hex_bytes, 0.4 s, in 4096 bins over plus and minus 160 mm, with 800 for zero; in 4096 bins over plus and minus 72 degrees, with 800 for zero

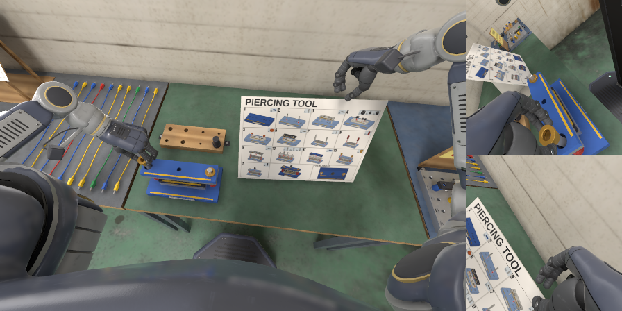R 284 370 380, 0 100 0, -37 0 93, 17, tips 15 31 125, 23 63 125, 6 63 125, -10 40 66, -21 39 60. L -269 528 269, 0 100 0, -99 0 14, 23, tips 15 -27 125, 24 -65 126, 6 -65 125, -10 -42 56, -22 -42 51. Base. Head 8 62. Camera 694, 0 88 47, 100 0 0

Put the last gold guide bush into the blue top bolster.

800800800800800800D248008008008008008008008008008008008008008008007FD80683F800800800E9A800800800800800800800800800800800800800800800800800800800800
